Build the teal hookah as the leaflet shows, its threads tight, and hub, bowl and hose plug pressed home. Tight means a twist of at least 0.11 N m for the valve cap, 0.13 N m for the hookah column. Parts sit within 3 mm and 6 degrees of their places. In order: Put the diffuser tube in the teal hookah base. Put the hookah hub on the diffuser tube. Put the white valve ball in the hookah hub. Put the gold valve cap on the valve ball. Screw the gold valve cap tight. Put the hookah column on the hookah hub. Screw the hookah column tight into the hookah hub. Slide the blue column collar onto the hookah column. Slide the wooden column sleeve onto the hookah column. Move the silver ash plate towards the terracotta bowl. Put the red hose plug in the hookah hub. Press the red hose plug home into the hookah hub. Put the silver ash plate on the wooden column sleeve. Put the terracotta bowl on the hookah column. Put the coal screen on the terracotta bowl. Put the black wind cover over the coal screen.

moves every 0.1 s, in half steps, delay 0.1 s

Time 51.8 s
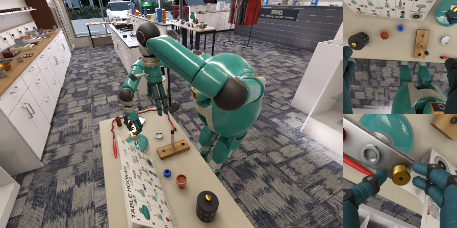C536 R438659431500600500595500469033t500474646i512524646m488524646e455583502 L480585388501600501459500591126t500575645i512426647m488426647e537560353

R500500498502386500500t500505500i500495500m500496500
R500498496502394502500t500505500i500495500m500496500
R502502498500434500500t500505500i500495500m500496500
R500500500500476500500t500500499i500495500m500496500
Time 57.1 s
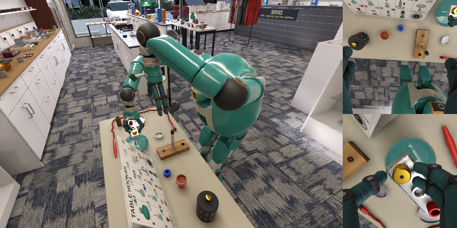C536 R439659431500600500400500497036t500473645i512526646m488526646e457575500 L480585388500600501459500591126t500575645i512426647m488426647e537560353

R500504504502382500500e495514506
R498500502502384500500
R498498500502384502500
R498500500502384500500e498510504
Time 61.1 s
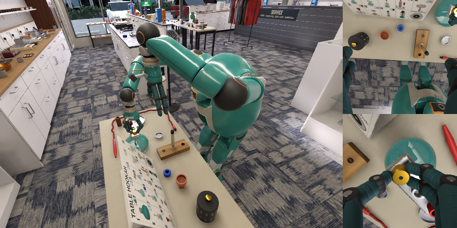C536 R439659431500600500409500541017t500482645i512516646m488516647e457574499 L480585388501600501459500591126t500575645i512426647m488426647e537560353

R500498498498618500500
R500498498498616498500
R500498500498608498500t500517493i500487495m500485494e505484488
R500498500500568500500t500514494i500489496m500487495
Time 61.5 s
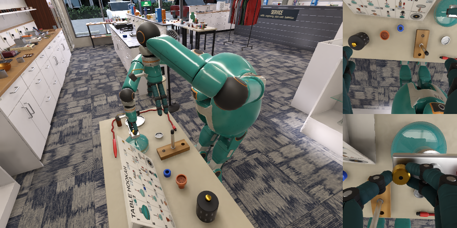C536 R438659431500600500471500596017t500482645i512516646m488516646e459571497 L480585388501600501459500591126t500575645i512426647m488426647e537560353

R502498500500526500500t500513495
Ri500490496
R502498498500500500500t500515494i500489496
Rt500517493i500487495m500485494
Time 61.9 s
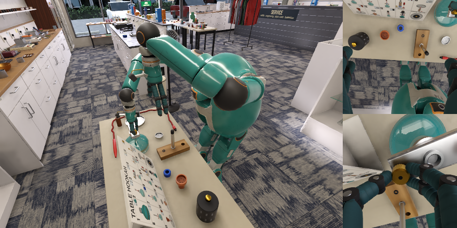C536 R438659431500600500492500600018t500481645i512516646m488516646e459570496 L480585388501600501459500591126t500575645i512426647m488426647e537560353

Rt500514494i500490496m500488495
R502498498500502500500t500505499i500496499m500496499
Rt500499500i500501500m500501500
Rt500497500i500502500m500502500
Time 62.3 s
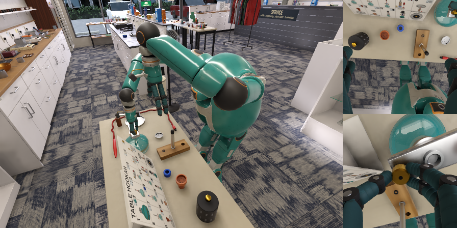C536 R438659431500600500493500600019t500481645i512517646m488517647e459570496 L480585388501600501459500591126t500575645i512426647m488426647e537560353

R502500500500490500500t500496500i500503500m500503500
R502500500500450500500t500496500i500504500m500504500
R502500502500408500500t500495500i500508500m500508500
R500500502502388500500t500496500i500508500m500506500e495512510
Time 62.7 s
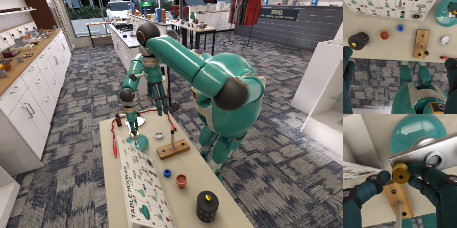C536 R439659431500600500469500595027t500477646i512521647m488521647e458572497 L480585388501600501459500591126t500575645i512426647m488426647e537560353

R500500502502384502500t500497500i500505500
R500500502500382502500i500501500
R500500502500384500500e495512510
R500500504502384500500
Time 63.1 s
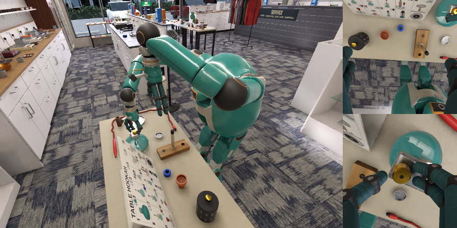C536 R439659431500600500408500538036t500473646i512527647m488526647e457575499 L480585388501600501459500591126t500575645i512426647m488426647e537560353

R500500502502384500500
R498502502502384500500e495514506
R498500502502384500500
R498498500500382500500
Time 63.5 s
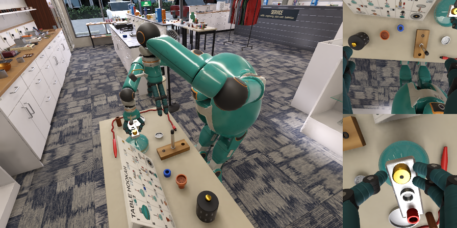C536 R439659432500600500410500456036t500473646i512526647m488526647e456578500 L480585388501600501459500591126t500575645i512426647m488426647e537560353

R498500500500382500500e500508504
R498502502502384500500
R496498500502384502500
R498502500502382500500e498512502
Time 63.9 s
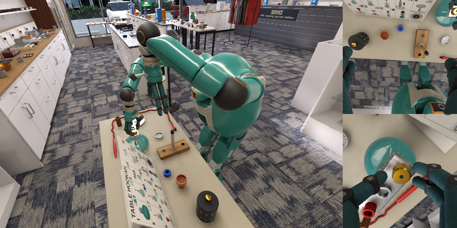C536 R438659432500600500476500403036t500473646i512526647m488526647e456580501 L480585388500600501459500591126t500575645i512426647m488426647e537560353

R498500498502384500500
R498500498500384500500
R500500498500384500500e500506500
R500500498502382500500
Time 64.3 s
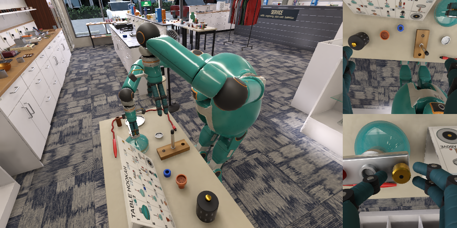C536 R438659431500600500557500418036t500473646i512526647m488526647e456582502 L480585388501600501459500591126t500575645i512426647m488426647e537560353

R500498496502382502500
R500502498502384500500e498508500
R500500498500384500500t500504500i500495500m500495500
R500500498500384500500t500505500m500494500
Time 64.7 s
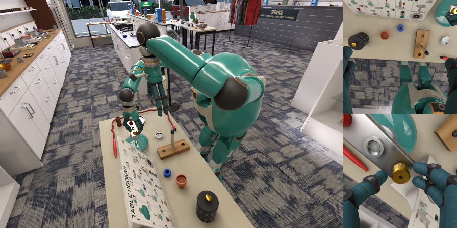C536 R438659431500600500600500490036t500473646i512526647m488526647e455584501 L480585388501600501459500591126t500575645i512426647m488426647e537560353

R502498498500382502500t500505500i500495500e500502500
R502500500502382502500t500505500i500495500m500494500
R502500498502392500500t500505500i500495500m500494500
R502502500502434500500t500505500i500495500m500494500
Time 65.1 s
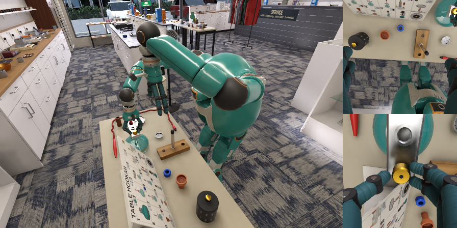C536 R438659431499600500573500569023t500479646i512520647m488519647e455585502 L480585388500600501459500591126t500575645i512426647m488426647e537560353

R500500500500476500500t500501500i500494500m500497500
R500500500t500508497i500493498m500495498
R500500500500506500500t500514494i500489496m500490496
R498500500500546500500t500516493i500488495m500489495e500492498
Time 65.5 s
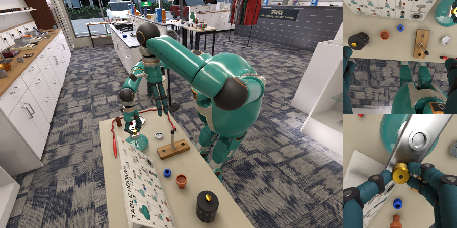C536 R438659431500600500558500581019t500481646i512518647m488516647e455586502 L480585388501600501459500591126t500575645i512426647m488426647e537560353

R498500500498590500500t500516493i500488495m500488495
R498500500498612500500t500516494m500489496
R498500502498616500500e502492498
R498500502500616500500t500516494i500487495m500488496
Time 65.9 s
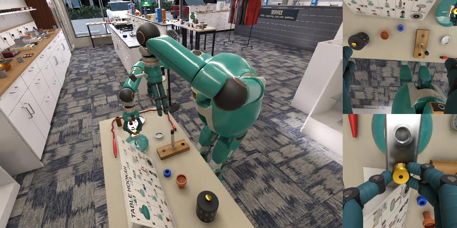C536 R438659431500600500595500531017t500482645i512518647m488515646e455584502 L480585388501600501459500591126t500575645i512426647m488426647e537560353

R498500502500616500500
R500500502498616500500t500517493i500486495m500487495e500490500
R500500504498616500500
R500500504498616500500t500518492i500485494m500487495
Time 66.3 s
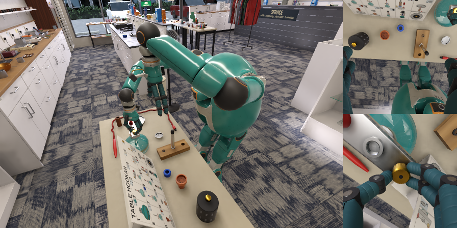C536 R438659431500600500586500448017t500482645i512518647m488515646e456582501 L480585388501600501459500591126t500575645i512426647m488426647e537560353

R500500502498616500500t500520491i500483493m500485494e500490500
R502500502498616500500t500521490i500482493m500484494
R502500502498616498500
R502500502498616498500e502488496
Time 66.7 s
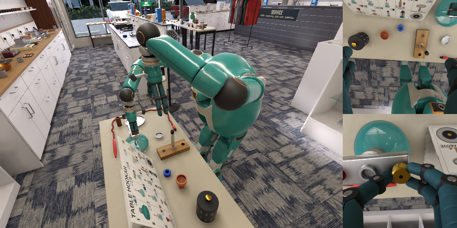C536 R438659431499600500517500402017t500482645i512517647m488515646e456581502 L480585388501600501459500591126t500575645i512426647m488426647e537560353

R502498502500616498500
R502498500500616500500
R502500500498616500500e500488496
R502498500498616500500
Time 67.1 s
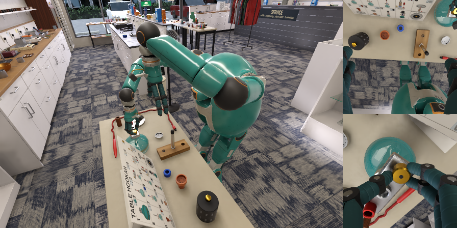C536 R438659432500600500437500422017t500483645i512518647m488515646e456578501 L480585388501600501459500591126t500575645i512426647m488426647e537560353

R502498498500616500500t500518493i500484494m500486495
R502498498500618500500t500514494i500487495m500489496e505486492
R502498498498608500500
R502500498498568500500t500517493i500485494m500488495
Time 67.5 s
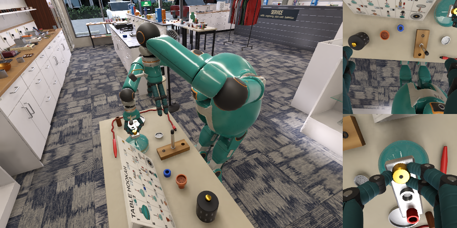C536 R439659431500600500400500496017t500482645i512518647m488515647e457576500 L480585388501600501459500591126t500575645i512426647m488426647e537560353

Rt500515494i500487495m500489496
R500498500500504500500
hold
R500500500500506500500t500518493i500485494m500487495
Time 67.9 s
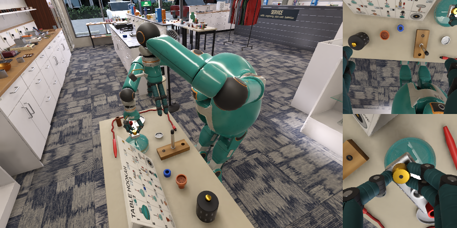C536 R439659431500600500401500516017t500482645i512518647m488515646e457576500 L480585388501600501459500591126t500575645i512426647m488426647e537560353

R500502500500534500500t500525488i500479491m500481492e502492496
R500504498498564500500i500478491
R500506498498580500500t500526488m500481492
R500508498500584500500t500527486i500477490m500479491
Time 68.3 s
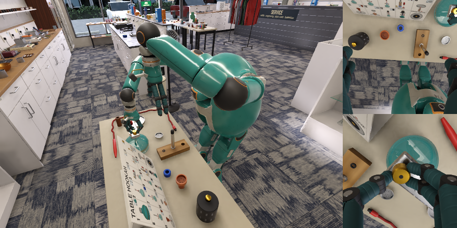C536 R439659431500600500411500546016t500483645i512517647m488515646e457575499 L480585388501600501460500591126t500575645i512426647m488426647e537560353

R500508498500584498500t500530483i500474488m500477489e505492488
R500506498498578498500t500533480i500472486m500474487e505490490
R500506500500550500500t500534480i500471486m500472486
hold
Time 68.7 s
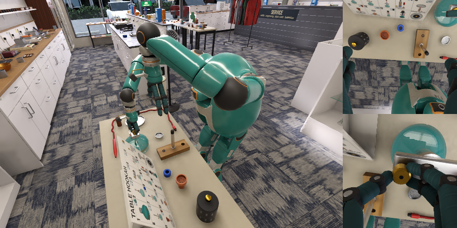C536 R439660431500600500450500587016t500483644i512517646m488515646e458572497 L480585388501600501459500591126t500575645i512426647m488426647e537560353

hold
hold
R500508500498522498500
R500508500498542498500
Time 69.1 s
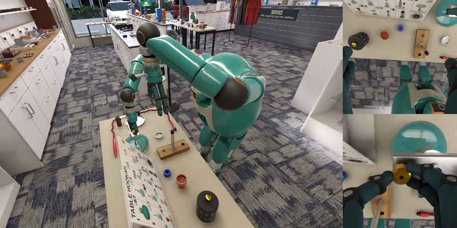C536 R439660431499600500454499589015t500483644i512516646m488516646e458572497 L480585388501600501459500591126t500575645i512426647m488426647e537560353

R500508500500550498500
R502508500500546500500
R502508500500530500500
hold
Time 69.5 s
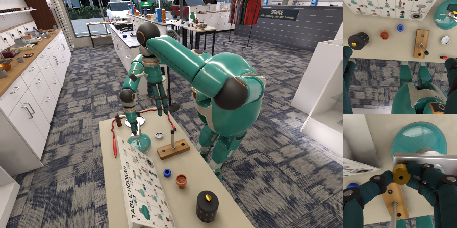C536 R439660430499600500484500599015t500483645i512516646m488515646e459572496 L480585388501600501459500591126t500575645i512426647m488426647e537560353

hold
Rt500526486i500478490m500478490
Rt500509497i500492498m500492498
Rt500499500i500501500m500501500
Rt500498500i500502500m500502500
Rt500497500i500503500m500503500
Rt500497500i500504500m500504500
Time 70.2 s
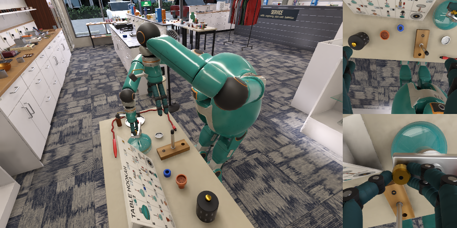C536 R439660431499600500486500599021t500480645i512519646m488518647e459572496 L480585388501600501459500591126t500575645i512426647m488426647e537560353

Rt500492500i500508500m500509500
Ri500506500
Rt500496500m500505500
hold
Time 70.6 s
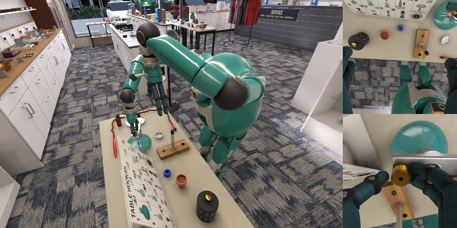C536 R439661431499600500486500599035t500473645i512525646m488526647e459572496 L480585388500600501459500591126t500575645i512426647m488426647e537560353

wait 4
R500502502
R500504502
hold
hold
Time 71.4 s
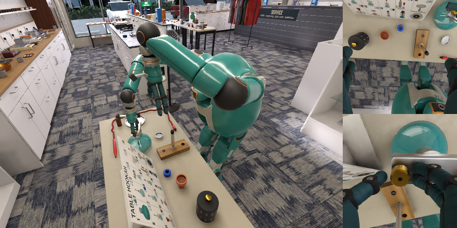C536 R439661431500600500486500599036t500473645i512526646m488526647e459573496 L480585388501600501459500591126t500575645i512426647m488426647e537560353

hold
R500478500
R502458500m500499500e504470504
R516444500500488500500t500503499i500497499m500496499e507460511
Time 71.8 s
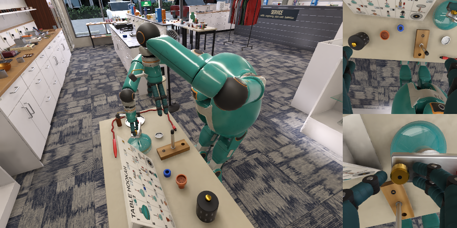C536 R439657431499600500486500599036t500473645i512526646m488526647e459569497 L480585388501600501460500591126t500575645i512426647m488426647e537560353

R534446501500476500500t500499500i500501500m500499500e507460515
R554456502500468500500t500504499i500497499m500497499e506462517
R570480505500466498500t500499501i500500501m500501500e505472513
R574492506500464500500
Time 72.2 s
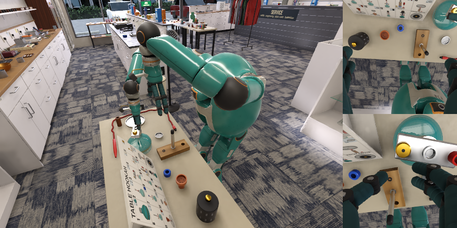C536 R450648432500600500466500594031t500475645i512524646m488524646e460562500 L480585388501600501459500591126t500575645i512426647m488426647e537560353

R572496503500464500500i500501501
R572504505502464498500
R568504505502464498500
R566506505500464500500
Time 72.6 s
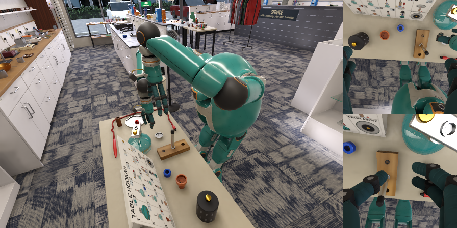C536 R465648433500600500442500581034t500474646i512525647m488525646e461559501 L480585388501600501459500591126t500575645i512426647m488426647e537560353

R564508505500464500500
R562508504500466500500e505494488
R560510504500466498500e507492487
R558512506500464498500
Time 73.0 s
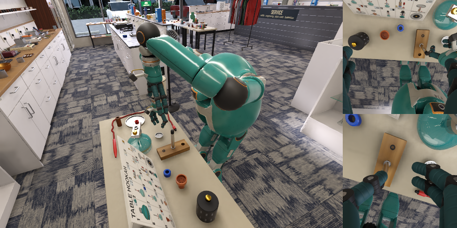C536 R478650434500600500423500563034t500474646i512525647m488525646e462558499 L480585388501600501459500591126t500575645i512426647m488426647e537560353

R558510506500464500500
R556512506500464500500
R552510505500466500500
R540510504500470500500
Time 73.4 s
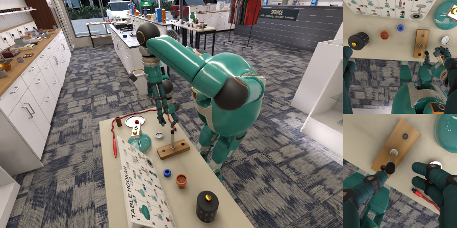C536 R490652435499600500409500541034t500474646i512525647m488525646e463558495 L480585388501600501459500591126t500575645i512426647m488426647e537560353

R528508503500478500500
R516504502500488498500
hold
hold
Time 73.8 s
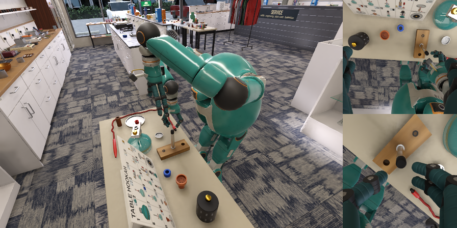C536 R494653436500600500405500530034t500474646i512525647m488525646e464558494 L480585388501600501459500591126t500575645i512426647m488426647e537560353

hold
R496520498
R494542495
R496560496502500500500
R496566498e499534474
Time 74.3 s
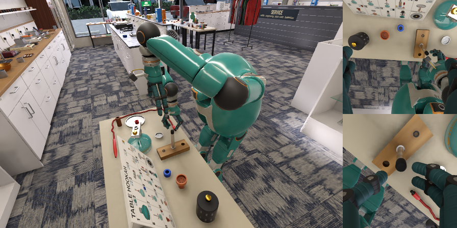C536 R493659435500600500405500531034t500474646i512525647m488525646e463564491 L480585388501600501459500591126t500575645i512426647m488426647e537560353

R500562500
R500552500
R498540500
R500530500
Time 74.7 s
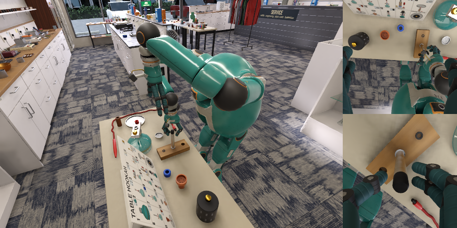C536 R493671435500600501405500531034t500474646i512525647m488525646e463570488 L480585388501600501459500591126t500575645i512426647m488426647e537560353

R500516500
R500506500
hold
Rt500504500i500496500m500497500
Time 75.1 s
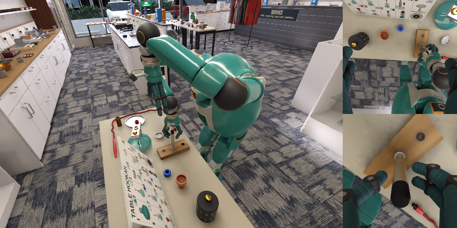C536 R493674435500600501405500531034t500474646i512525647m488525646e462572487 L480585388501600501459500591126t500575645i512426647m488426647e537560353

Rt500505500i500495500m500496500
Rt500505500i500495500
Rt500505500i500495500m500496500
Rt500505500i500495500m500496500
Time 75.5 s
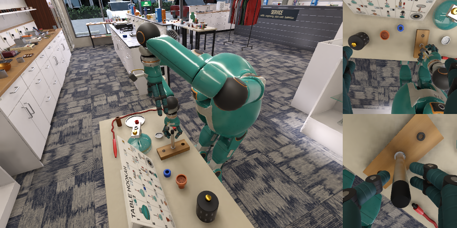C536 R493674435500600501405500531025t500478645i512520647m488521646e462572487 L480585388501600501459500591126t500575645i512426647m488426647e537560353

Rt500505500i500495500m500496500
Rt500505500i500495500m500496500
Rt500505500i500495500m500496500
Rt500505500i500495500m500496500
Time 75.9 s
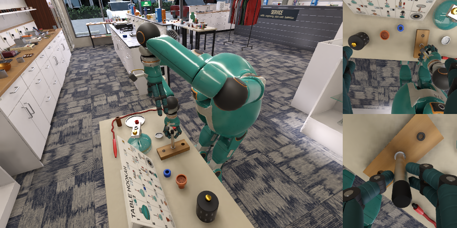C536 R493674435500600501405500531014t500484646i512515647m488516646e462572487 L480585388501600501459500591126t500575645i512426647m488426647e537560353

Rt500499500i500499500m500496501
Rt500499499m500499500
Rt500511495i500491496m500494497
Rt500522490i500484493m500488494
Rt500522490i500484493m500487494
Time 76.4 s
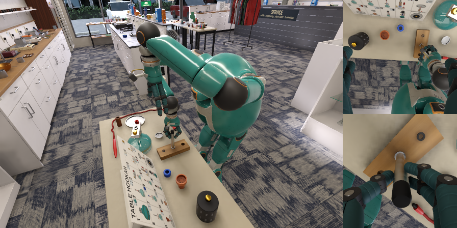C536 R493674435500600501405500531011t500486645i512513647m488514646e462572487 L480585388501600501459500591126t500575645i512426647m488426647e537560353

Rt500518492i500485494
hold
hold
R500480500
R500462500500498500500
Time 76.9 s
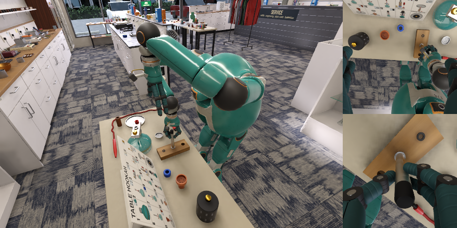C536 R493674435500600501405500531009t500487645i512513646m488514646e462571487 L480585388501600501459500591126t500575645i512426647m488426647e537560353

R496458500500488502500
R492466503500476500500t500519491i500484493m500486494
R485468505500468500500t500521489i500482492m500484493
R479466506500464500500t500523488i500480491m500482492
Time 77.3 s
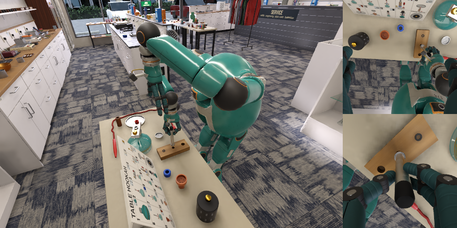C536 R492666435500600500402500519009t500487645i512513646m488514646e462566491 L480585388501600501459500591126t500575645i512426647m488426647e537560353

R475464508500462500500t500524487m500481491e497478526
R473466509500462500500
R471468509502462500500
R469468509502462500500
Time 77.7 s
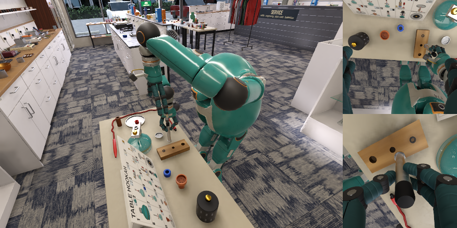C536 R486659437500600500400500491008t500488645i512513646m488514646e461563497 L480585388500600501459499591126t500575645i512426647m488426647e537560353

R467466507500462500500
R467468509500462500500
R465470510500462500500
R463468510500462500500
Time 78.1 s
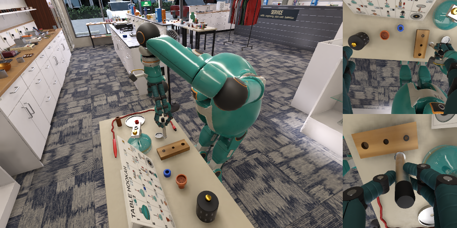C536 R479652439500600500407500464008t500488645i512513646m488514646e459561504 L480585388501600501459500591126t500575645i512426647m488426647e537560353

R461468510500462500500
R459468508500462500500
R459468510502462502500e500490522
R457468510502462502500e500490520
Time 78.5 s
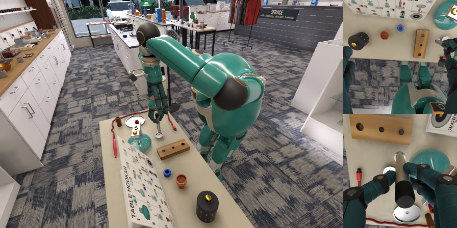C536 R471645441500600500421500439008t500488645i512513646m488514646e458560510 L480585388501600501459500591126t500575645i512426647m488426647e537560353

R455468509500460500500e500494522
R451468507500462500500
R449466509500462502500
R449470511502462500500
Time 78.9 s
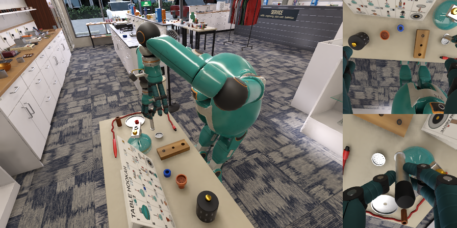C536 R461638442500600500441500419008t500488645i512513646m488514646e458559515 L480585388500600501460500591126t500575645i512426647m488426647e537560353

R447470509502462500500
R443470508500462500500
R439470508500460500500
R437472508500462502500
